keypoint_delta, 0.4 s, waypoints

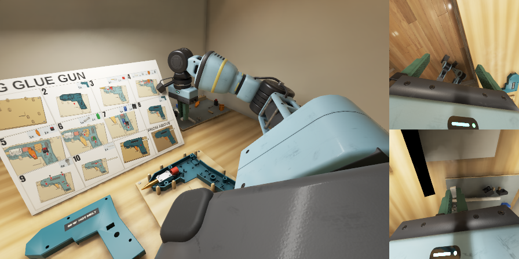R -43 313 572, 1 100 0, -74 0 67, 12. L -357 202 -229, 0 100 0, -8 0 100, 110. Base. Head -70 34. Camera 369, 0 55 83, 100 0 0

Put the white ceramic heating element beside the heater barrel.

R539468470496499504505499499 L500500500 E500500
